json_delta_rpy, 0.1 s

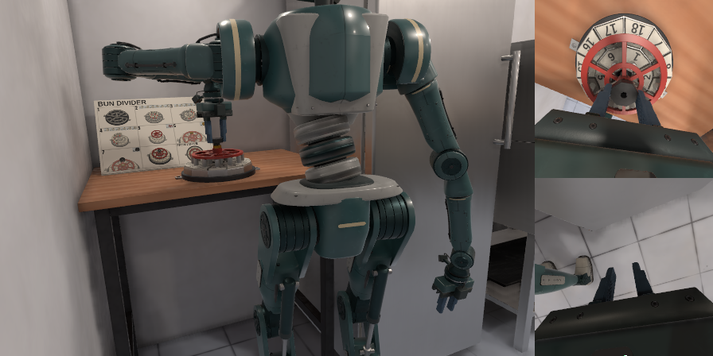R 77 -427 442, 24 2 -97, 7 -100 0, 30. L 382 249 1001, 0 0 -100, 45 -89 0, 42. Base. Camera -830 315 1131, 96 -18 -22, -20 -98 -4

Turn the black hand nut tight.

{"left": {"position": {"x": -0.4, "y": 0.4, "z": -0.1}, "rotation": {"roll": 0.2, "pitch": -0.1, "yaw": -11.6}, "grip": 0.29}}
